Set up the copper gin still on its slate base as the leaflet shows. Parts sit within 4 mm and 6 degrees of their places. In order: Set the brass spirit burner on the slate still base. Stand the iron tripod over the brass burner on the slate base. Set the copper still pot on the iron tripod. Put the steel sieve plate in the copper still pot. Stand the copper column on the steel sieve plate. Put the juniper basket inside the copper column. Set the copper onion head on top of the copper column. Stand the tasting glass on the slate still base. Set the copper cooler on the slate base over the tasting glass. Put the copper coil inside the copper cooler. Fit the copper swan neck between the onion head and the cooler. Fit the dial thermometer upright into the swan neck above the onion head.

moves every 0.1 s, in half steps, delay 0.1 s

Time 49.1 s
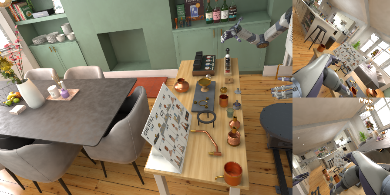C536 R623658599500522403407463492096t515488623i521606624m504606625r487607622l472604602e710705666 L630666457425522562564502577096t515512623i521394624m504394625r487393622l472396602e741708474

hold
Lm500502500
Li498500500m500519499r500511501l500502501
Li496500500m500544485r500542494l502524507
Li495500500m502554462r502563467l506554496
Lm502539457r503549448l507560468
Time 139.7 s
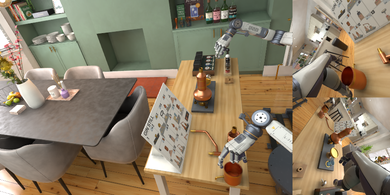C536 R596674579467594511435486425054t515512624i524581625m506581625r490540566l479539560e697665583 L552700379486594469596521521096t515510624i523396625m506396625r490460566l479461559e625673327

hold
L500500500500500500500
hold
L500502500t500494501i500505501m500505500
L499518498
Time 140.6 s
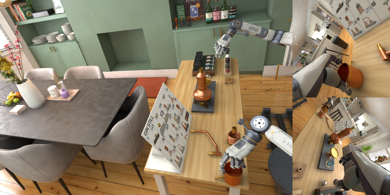C536 R596674579467594511435486425054t515512624i524581625m506581625r490540566l479539560e697665583 L552708377487594469595521523088t515504625i523400626m506401625r490460566l479461559e626675327

L499508498t500498500i500503500m500504500r500500499l500500499
Lt500503499i500500499m500501500r500500501l500500501
Lt500498500i500501500m500502500r501500500l501500500
Lt500500499i500503500m500505500r500500501l500500501
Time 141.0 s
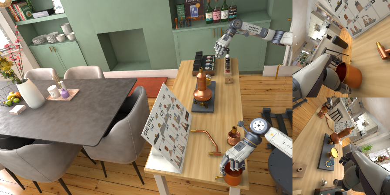C536 R596674579467594511435486425054t515512624i524581625m506581625r490540566l479539560e697665583 L552710377487594469595521523084t515503625i524403626m506404625r490460566l479461559e627675327

Lt500498499i500505500
Lm500505500
Lt500497500i500503500m501500500
Lt500495500i500504500m500499500
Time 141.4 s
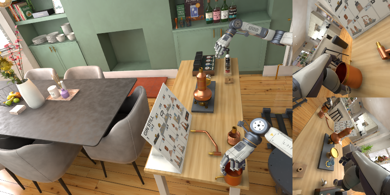C536 R596674579467594511435486425054t515512624i524581625m506581625r490540566l479539560e697665583 L552710377487594469595521523077t515501624i524408626m506408625r490460566l478461560e627675326

Lt500495500i500504500m500499500
Lt500499500i500499500
Lt501489501i500504501m500506500r500500499l501500499
Lt501477499i499511500m500512499r500500497l501500497
Lt502467497i499517500m500516498
L501498502r500500497l501500497
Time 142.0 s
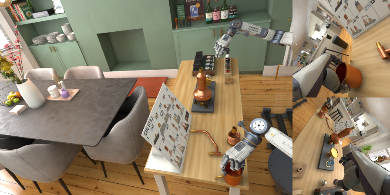C536 R596674579467594511435486425054t515512624i524581625m506581625r490540566l479539560e697665583 L552710377487594469595521523070t515495625i524411626m506409625r490460564l479461558e627675326

L503482508t502468496i499517499m500517498r500500497l501500497
L506464517500504500500r500500497
L515446541500512500500r500500497l500500498
L527436564500520500500
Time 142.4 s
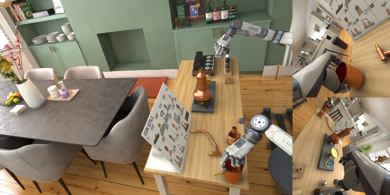C536 R596674579467594511435486425054t515512624i524581625m506581625r490540566l479539560e697665583 L553705379487594469596521521069t515496625i524412626m506410625r490460561l479461555e626675327

L532432579500524500500t502467496r500499497l500500498
L535430583500524500500
L535430583500524500500
L533430584500524500500r499499499l500499499
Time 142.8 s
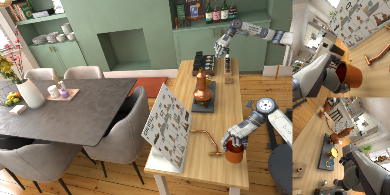C536 R596674579467594511435486425054t515512624i524581625m506581625r490540566l479539560e697665583 L559692395482594472598521505069t515496625i524412626m507411625r490459558l479461553e619677333

L532434582500524500500e438498562
L529440581500522500500e431454545
L528446587500522500500r500499499l500499499e425414539
L525454593500522500500e427404542
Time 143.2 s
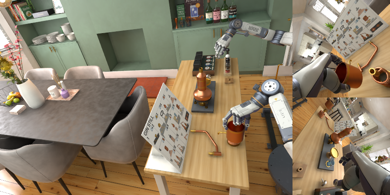C536 R596674579467594511435486425054t515512624i524581625m506581625r490540566l479539560e697665583 L566679412477594475597521488069t515496625i524412626m507411625r490459557l478460552e606675345

L520466597502528499500e441416545
L515478593502532499500e457428540
L512488595502536499500e466456546
L507494603502536499500e468484557
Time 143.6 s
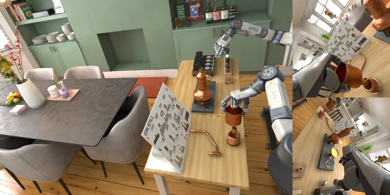C536 R596674579467594511435486425054t515512624i524581625m506581625r490540566l479539560e697665583 L570672432472594479593521469069t515496625i524412626m507411625r490458556l478459551e594657354

L505498611502538499500e470500572
L504498612502536499500e474506574
L505500611502536499500e479506574
L506498613503536501500e481502570
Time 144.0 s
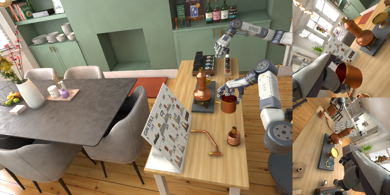C536 R596674579467594511435486425054t515512624i524581625m506581625r490540566l479539560e697665583 L571672455469594487582520446069t515496625i524412626m507411625r490458556l478459551e587656368

L507498610501536502500e484500567
L505498611501536502500e488502570
L505500611502536499500e490498566
L505500611502536499500
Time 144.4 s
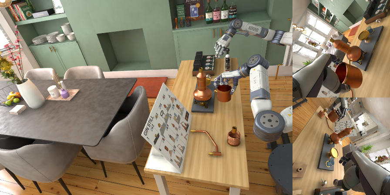C536 R596674579467594511435486425054t515512624i524581625m506581625r490540566l479539560e697665583 L572672478466594496565520427069t515496625i524412626m507411625r490458556l478459551e584656383

L505498611503536501500
L503498610503536501500
L503498610503536501500
L503498610503536501500
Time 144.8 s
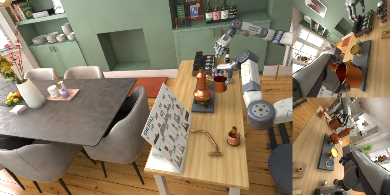C536 R596674579467594511435486425054t515512624i524581625m506581625r490540566l479539560e697665583 L574672501467594505545520413069t515496625i524412626m507411625r490458556l478459551e583655398

L503498603503536501500
L499500594503536501500
L492504579501534502500
L485510572503530501500
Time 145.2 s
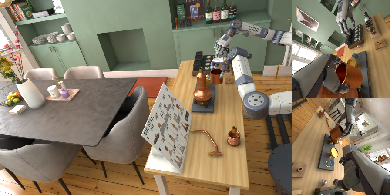C536 R596674579467594511435486425054t515512624i524581625m506581625r490540566l479539560e697665583 L574672522469594513521520404069t515496625i524412626m507411625r490458556l478459551e585655412

L476518570502522499500
L470526575502518499500e518490557
L459532572500516500500e519474559
L450536563501514502500e520468556
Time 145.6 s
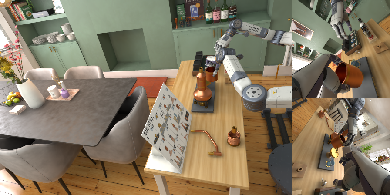C536 R596674579467594511435486425054t515512624i524581625m506581625r490540566l479539560e697665583 L570677538472594518505520402069t515496625i524412626m507411625r490458556l478459551e589654424

L453532549503512501500e521478551
L462524534503510501500e519484540
L476514518e513494527
Le504496509
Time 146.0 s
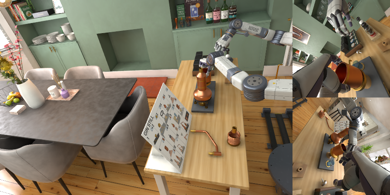C536 R596674579467594511435486425054t515512624i524581625m506581625r490540566l479539560e697665583 L561683548473594521497520402069t515496625i524412626m507411625r490458556l478459551e593649435

hold
hold
hold
hold
L498510501498500501500
